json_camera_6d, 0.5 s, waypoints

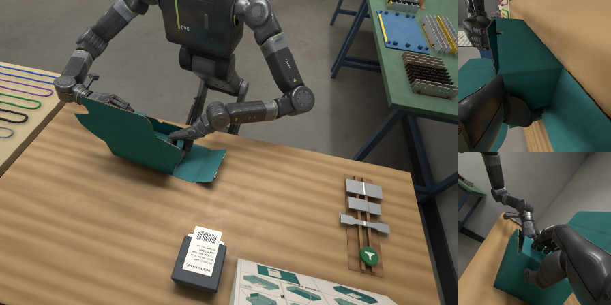R -370 -129 896, 61 63 49, 72 -17 -67, 44, tips 16 20 124, 21 78 125, 4 82 125, -12 82 122, -27 84 109. L -189 26 873, -30 94 16, 93 33 -18, 0, tips 15 -39 124, 21 -53 125, 4 -52 125, -12 -51 121, -27 -50 109. Base. Camera 762, 5 -57 -82
{"right": {"position": [-0.370, -0.129, 0.896], "rotation": [0.338, -0.760, 0.555, 0.719, -0.172, -0.673], "gripper": 0.044, "thumb": [0.016, 0.020, 0.124], "index": [0.021, 0.078, 0.125], "middle": [0.004, 0.082, 0.125], "ring": [-0.012, 0.082, 0.122], "little": [-0.027, 0.084, 0.109]}, "left": {"position": [-0.189, 0.026, 0.873], "rotation": [0.223, -0.098, 0.970, 0.928, 0.328, -0.180], "gripper": 0.000, "thumb": [0.015, -0.039, 0.124], "index": [0.021, -0.053, 0.125], "middle": [0.004, -0.052, 0.125], "ring": [-0.012, -0.051, 0.121], "little": [-0.027, -0.050, 0.109]}, "base": [0.000, 0.000, 0.000]}

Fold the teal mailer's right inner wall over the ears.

{"right": {"position": [-0.362, -0.123, 0.898], "rotation": [0.339, -0.762, 0.552, 0.831, -0.032, -0.555], "gripper": 0.055, "thumb": [0.015, 0.012, 0.124], "index": [0.021, 0.081, 0.125], "middle": [0.004, 0.081, 0.126], "ring": [-0.012, 0.082, 0.122], "little": [-0.027, 0.084, 0.109]}, "left": {"position": [-0.189, 0.029, 0.877], "rotation": [0.221, -0.097, 0.970, 0.927, 0.328, -0.179], "gripper": 0.000, "thumb": [0.018, -0.051, 0.120], "index": [0.020, -0.047, 0.123], "middle": [0.004, -0.051, 0.124], "ring": [-0.012, -0.049, 0.121], "little": [-0.026, -0.048, 0.109]}, "base": [0.000, 0.000, 0.000]}
